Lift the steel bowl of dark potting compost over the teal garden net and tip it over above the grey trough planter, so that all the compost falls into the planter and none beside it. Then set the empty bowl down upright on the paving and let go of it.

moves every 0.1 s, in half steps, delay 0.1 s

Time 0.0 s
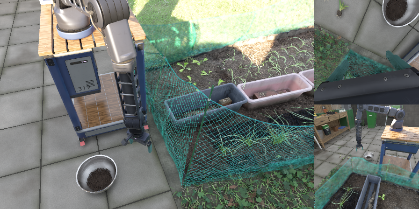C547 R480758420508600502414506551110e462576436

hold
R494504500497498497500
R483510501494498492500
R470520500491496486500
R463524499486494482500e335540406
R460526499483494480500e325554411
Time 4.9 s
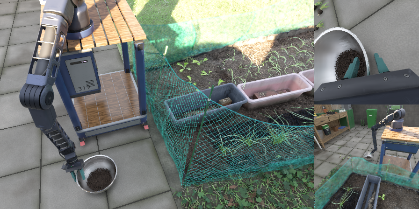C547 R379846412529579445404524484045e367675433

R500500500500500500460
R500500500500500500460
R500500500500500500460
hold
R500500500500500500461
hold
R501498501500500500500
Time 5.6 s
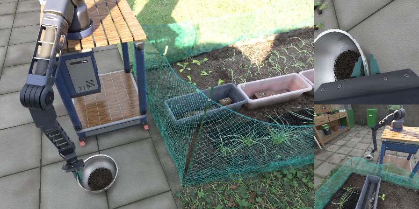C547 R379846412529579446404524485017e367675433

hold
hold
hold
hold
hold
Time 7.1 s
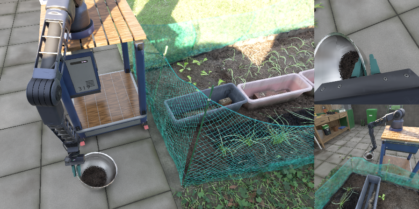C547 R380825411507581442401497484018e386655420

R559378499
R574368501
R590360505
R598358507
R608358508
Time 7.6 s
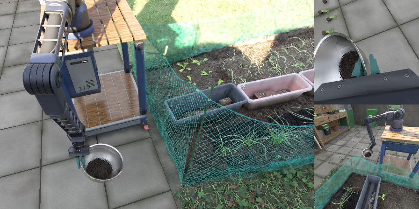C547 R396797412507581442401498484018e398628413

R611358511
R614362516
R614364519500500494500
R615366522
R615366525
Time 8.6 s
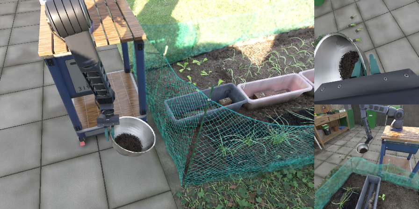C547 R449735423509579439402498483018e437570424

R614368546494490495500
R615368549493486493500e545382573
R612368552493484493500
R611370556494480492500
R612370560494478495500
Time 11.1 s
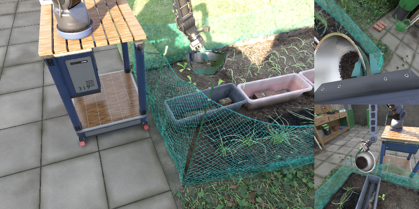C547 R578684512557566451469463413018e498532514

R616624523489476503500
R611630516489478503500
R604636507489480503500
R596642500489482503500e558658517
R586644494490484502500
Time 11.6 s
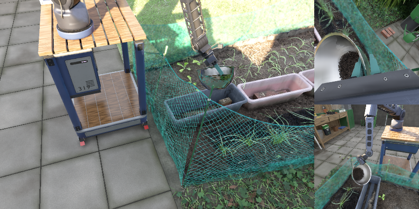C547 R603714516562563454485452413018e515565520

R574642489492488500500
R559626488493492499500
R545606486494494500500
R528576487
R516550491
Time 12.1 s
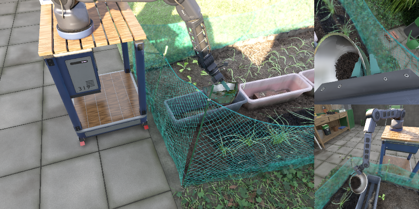C547 R616743514565561454491447416018e521595525

R507522493500500500500
hold
hold
hold
R499496499
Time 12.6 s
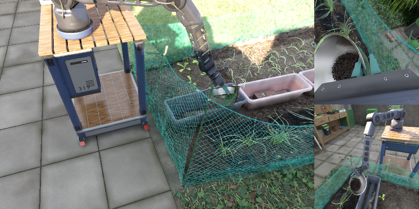C547 R617745513565561454491446416018e521599525

hold
R499496499503500500500
hold
hold
hold
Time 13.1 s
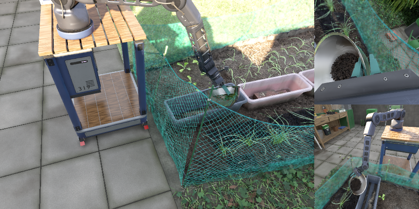C547 R617745512564561454491446416018e521598525

hold
hold
R500496500504500498500
hold
hold
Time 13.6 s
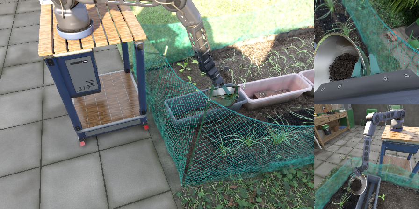C547 R617745512565561454491447416018e521598524

hold
hold
hold
hold
R499490507497500500500
R497484516490500502500
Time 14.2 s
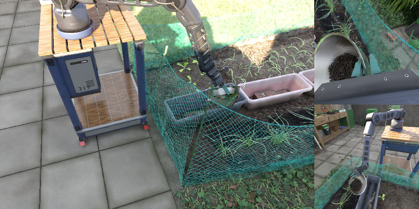C547 R617745512565561454491447416018e521598525

R496476534482500502500
R497470548475500504500e507496568
R498464565468498506500e506498583
R500462569465496506500
R501464574465496506500
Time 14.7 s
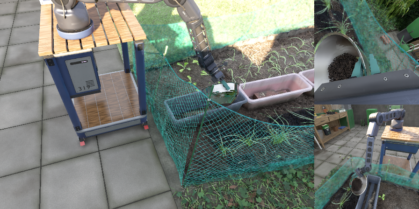C547 R617740521563554444494431428018e523598540

R502468569465496506500
R504472562466496505500
R504476552468496503500
R504480547468496503500
R502482542469496502500
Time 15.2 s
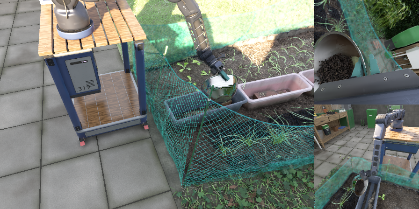C547 R618734535563540433499414448017e523601557

R502482540470496500500
R502484537473496500500
R501486538473496500500
R501486538472494502500
R500482543472494499500
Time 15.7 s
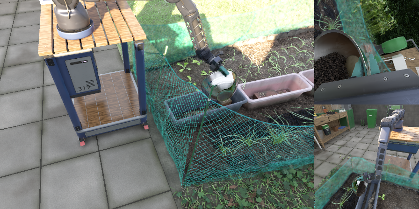C547 R618731543565526428502405468017e521608569

R497484546472496499500
R494486551473496497500
R496486555471496496500
R495486557471494496500
R493488558473494494500
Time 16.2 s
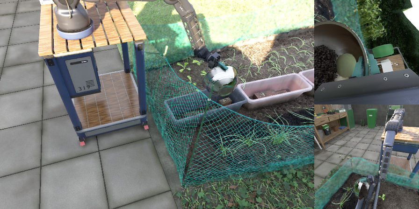C547 R618728554568510427501401488017e518615580

R492488557473496494500
R491490559473496494500
R488488559473496494500
R489484557473494494500
R488484559473494494500
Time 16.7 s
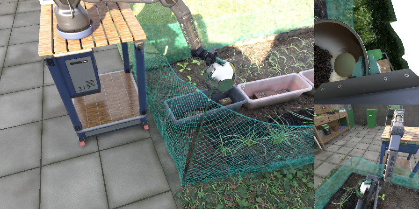C547 R616726567570493429499400509017e514623591

R489484557471496493500
R488482559471496493500
R486484555471498493500
R486482557471498493500
R488484556471498493500
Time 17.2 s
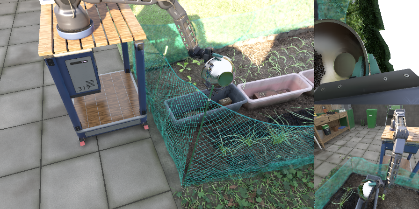C547 R613723581571474435494405531017e509631600

R488484559471498493500
R488486559471500493500
R488490556471500493500
R490492547474500493500
R492494536480500495500
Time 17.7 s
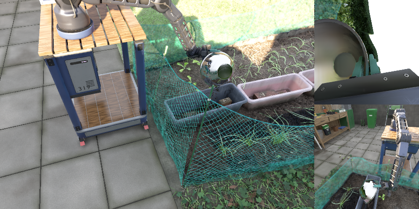C547 R611720593570460441491413549017e503641606

R496494523487500496500
R498498511491500498500
hold
R500498503494498500500
hold
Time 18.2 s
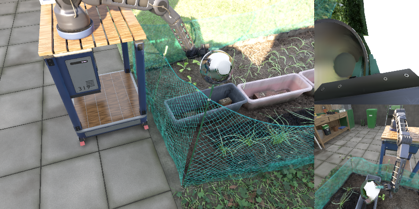C547 R610720597569454444489417555017e502644607

R500496500496500499500
hold
hold
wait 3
R500498500496500499500
hold
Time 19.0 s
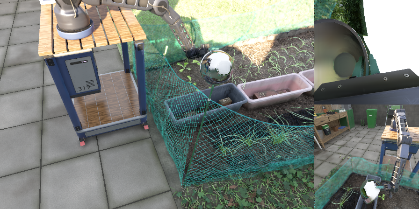C547 R610720597570454445489418556017e502644607

hold
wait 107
R500496500
R495484493500500500500
R489468482504500501500
R479438463511502502500
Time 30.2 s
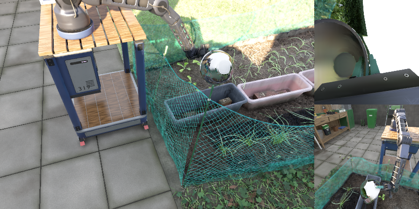C547 R610719596570454445489418556017e503640608

R469414445520502505500e530340511
R459390429529506504500e527308508
R451380416531508504500e522294493
R447376407537512504500e518292468
R443376398540514503500e515290444
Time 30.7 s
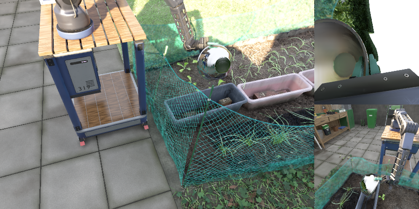C547 R602699583570469436494408539017e509599607

R439378392546518503500e507288423
R435380383548520503500e496290405
R431386376551520503500e482294391
R428392371552520501500e471302380
R423402367554520500500e457312371
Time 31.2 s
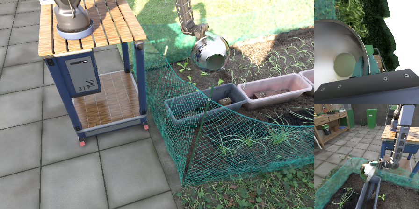C547 R587673558561499421500400502017e507553586

R420410364556520497500e444322364
R416420360556518494500e431336364
R410428358557520490500e420348364
R405440357556520486500e413366369
R403450354554522484500e409380373
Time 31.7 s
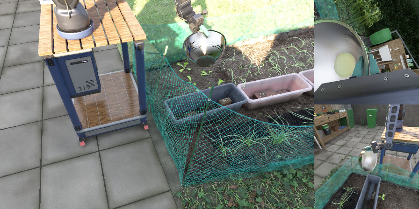C547 R568655529551533421494409459017e491517556

R400464351553524480500e410398379
R397476351551528479500
R394490352551530476500
R391504355550532475500
R390522356548536473500
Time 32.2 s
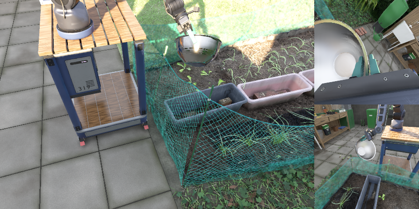C547 R545649496544556430470435430017e472499531

R392538360545538473500
R395554369542538471500
R398566380539536471500e467520360
R400578389537534471500
R402588396534534471500
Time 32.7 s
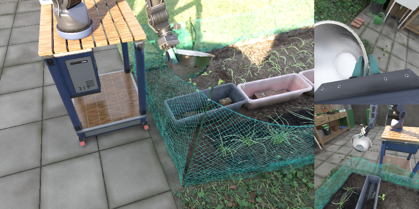C547 R522660467540568438438470427017e463500502

R401602404531536471500
R400612411531538471500
R398620417528538471500e456604316
R397626424527536473500
R396630431523534477500
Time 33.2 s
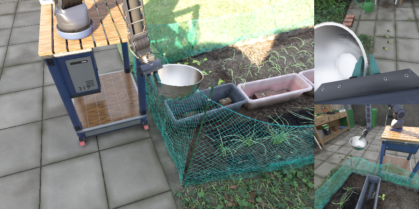C547 R499684446538573443417501445017e456521463

R393632437520534480500
R389632441516532485500
R385632446514530491500
R381630450511526497500
R378628453511524499500e427624408
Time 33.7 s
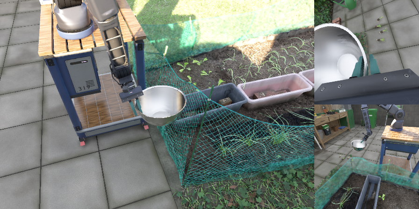C547 R474714433532576444406516469017e444551435

R377630457510520501500e420624415
R379630459510516501500
R380630460508512500500
R380630460507508501500
R380630463506504500500
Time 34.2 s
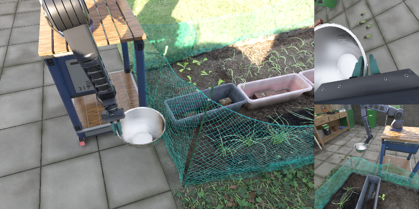C547 R447744423523581445403516483017e427579419

R383632466506500500500
R381632469
R384632471504500498500
R382634475
R383636478
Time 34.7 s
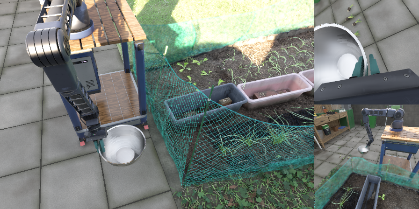C547 R421774416522583448403516484017e407608412

R386638481
R390638485
R393640488
R399644490
R408642492
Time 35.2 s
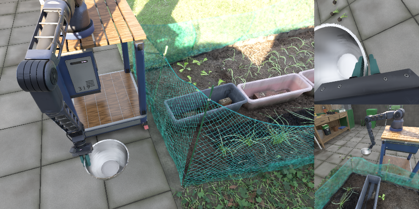C547 R396806412522583448403516484017e387638415

R422636497
R436624499
R453612501
R469596499
R482578500
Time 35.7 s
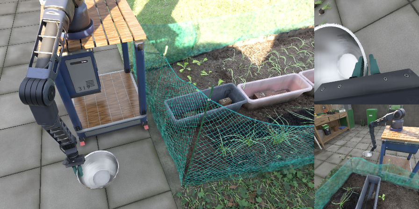C547 R380835412522583448402515484017e376665426

R492558500
R496538502
R499522501
R500510500
hold
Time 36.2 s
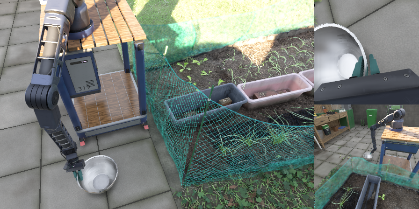C547 R378846411522583448402515484017e374673430

hold
hold
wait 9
R500502500
R500506500503500500528
R500508500
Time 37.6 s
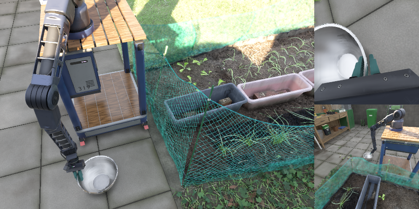C547 R378847412522583449403516484017e374673431

hold
hold
hold
hold
R500498500
R499490504
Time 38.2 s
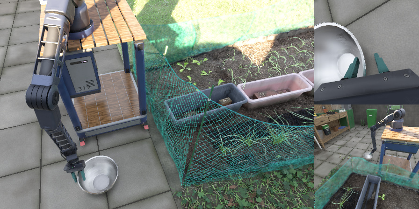C547 R378848412522583449403516484045e374674431

R495480509
R491462519
R486444531
R484424536
R484410536500500500507
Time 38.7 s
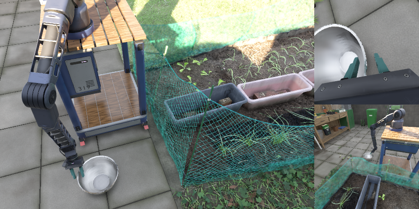C547 R376838417522583449403516484045e373666427

R483400534
R486398531501500499528e495414463
R487400526
R490404520500500500513
R494424513
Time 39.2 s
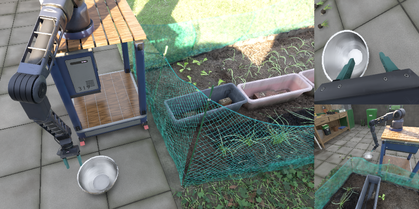C547 R373816423522583449403516485075e371647419

R498446509
R499472504
hold
hold
hold
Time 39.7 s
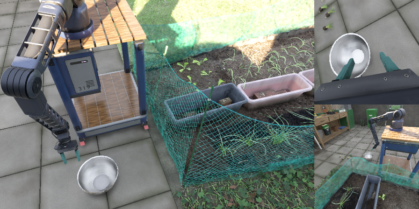C547 R373809424522583449402516485075e371641417

hold
hold
hold
R500502503
hold
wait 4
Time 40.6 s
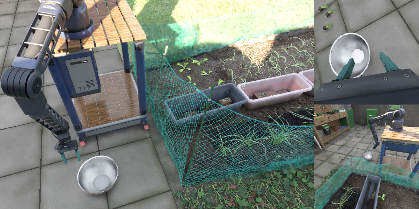C547 R373809425522583449402516485075e371641417

hold
hold
hold
hold
hold
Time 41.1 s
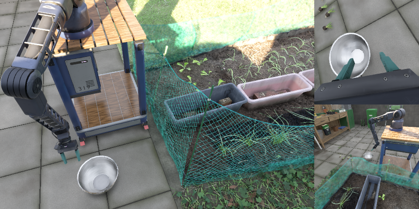C547 R373809425522583449402516485075e371641417

hold
hold
hold
hold
hold
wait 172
done
